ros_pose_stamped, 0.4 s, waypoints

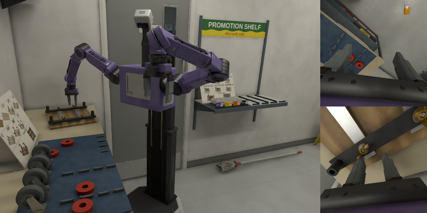R 135 -721 65, 0 0 -100, 73 -69 0, 39. L 437 392 357, 0 0 -100, 0 100 0, 94. Base. Camera 1099 906 550, -77 -58 -27, -61 79 2
right_pose: {position: {x: 0.1354, y: -0.7214, z: 0.0647}, orientation: {x: 0.918, y: 0.396, z: 0.001, w: 0.001}}
right_gripper: {position: 0.0393}
left_pose: {position: {x: 0.4371, y: 0.3918, z: 0.3568}, orientation: {x: 0.000, y: -1.000, z: 0.000, w: 0.000}}
left_gripper: {position: 0.0940}
base: {forward: 0.0000, left: 0.0000, turn_left: 0.000}

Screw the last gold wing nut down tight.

right_pose: {position: {x: 0.1678, y: -0.6811, z: 0.0649}, orientation: {x: 0.918, y: 0.396, z: 0.000, w: 0.000}}
right_gripper: {position: 0.0399}
left_pose: {position: {x: 0.4364, y: 0.3921, z: 0.3570}, orientation: {x: 0.000, y: -1.000, z: 0.000, w: -0.001}}
base: {forward: -0.0001, left: 0.0000, turn_left: 0.000}
